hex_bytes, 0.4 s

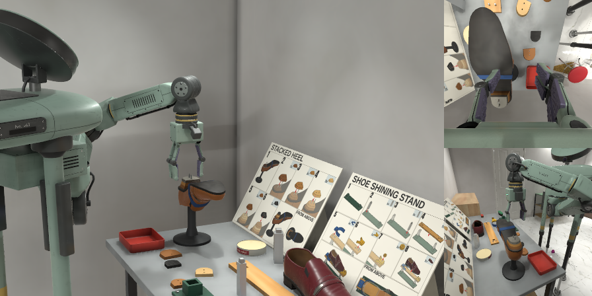R -102 484 1951, 0 100 -1, -91 -1 -42, 68. Camera 731, 0 21 98, 100 0 0

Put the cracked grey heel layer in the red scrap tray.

4095F67E58008008006E3
